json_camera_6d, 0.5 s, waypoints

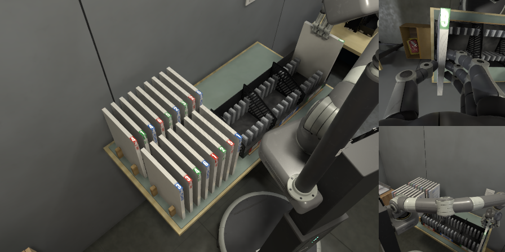R 644 -454 1461, -5 61 79, -73 52 -44, 14, tips 0 -21 176, 30 17 178, 0 17 178, -30 16 178. Base. Camera 1261, -2 -58 -82
{"arm": {"position": [0.644, -0.454, 1.461], "rotation": [0.681, 0.599, -0.421, -0.731, 0.520, -0.442], "gripper": 0.014, "thumb": [0.000, -0.021, 0.176], "index": [0.030, 0.017, 0.178], "middle": [0.000, 0.017, 0.178], "ring": [-0.030, 0.016, 0.178]}, "base": [0.000, 0.000, 0.000]}

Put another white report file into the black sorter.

{"arm": {"position": [0.644, -0.454, 1.461], "rotation": [0.681, 0.599, -0.421, -0.731, 0.519, -0.443], "gripper": 0.021, "thumb": [0.000, -0.023, 0.176], "index": [0.030, 0.021, 0.178], "middle": [0.000, 0.021, 0.178], "ring": [-0.030, 0.022, 0.178]}, "base": [0.000, 0.000, 0.000]}
